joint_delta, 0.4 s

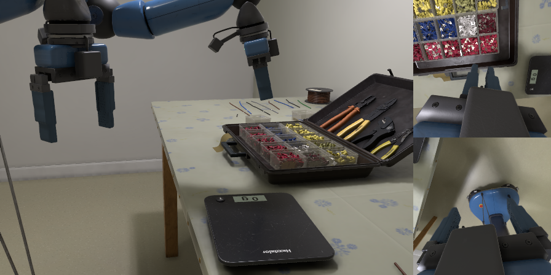R joints -37 20 88 0 -108 37, 455 71 177, 0 0 -100, 0 -100 0, 94. L joints 31 24 82 -2 -92 0, 549 504 181, 19 15 -97, 51 -86 -3, 18. Torso joints 750. Camera 951 -278 326, -56 78 -28, 81 59 0

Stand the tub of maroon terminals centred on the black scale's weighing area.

L469648240454663672500
